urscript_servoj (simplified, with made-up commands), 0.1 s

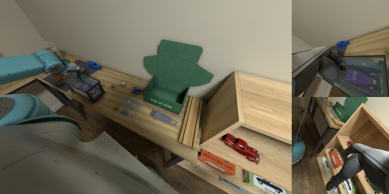R joints -43 27 60 127 90 -83 -59, 200 -440 861, 0 1 -100, 77 64 1, 96, tips 15 -12 123, 21 106 124, 4 106 125. L joints 93 119 -99 112 48 -51 65, 300 668 934, 6 8 -100, -59 -80 -10, 14, tips 15 -31 124, 22 -59 125, 4 -61 125. Torso joints 281. Base. Head 35 50. Camera 141 44 1331, 53 37 -77, 57 -82 0
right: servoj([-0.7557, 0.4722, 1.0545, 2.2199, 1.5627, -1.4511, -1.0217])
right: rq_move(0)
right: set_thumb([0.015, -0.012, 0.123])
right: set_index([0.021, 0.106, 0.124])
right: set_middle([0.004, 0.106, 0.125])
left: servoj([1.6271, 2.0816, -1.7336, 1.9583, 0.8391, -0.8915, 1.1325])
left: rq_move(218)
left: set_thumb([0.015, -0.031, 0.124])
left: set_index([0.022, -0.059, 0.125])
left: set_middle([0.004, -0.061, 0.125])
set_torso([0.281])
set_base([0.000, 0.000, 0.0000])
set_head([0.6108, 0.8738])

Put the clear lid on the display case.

left: servoj([1.6273, 2.0762, -1.7543, 1.9531, 0.8215, -0.8771, 1.1491])
left: rq_move(255)
left: set_thumb([0.016, -0.046, 0.120])
left: set_index([0.021, -0.051, 0.122])
left: set_middle([0.004, -0.056, 0.123])
set_head([0.6090, 0.8734])
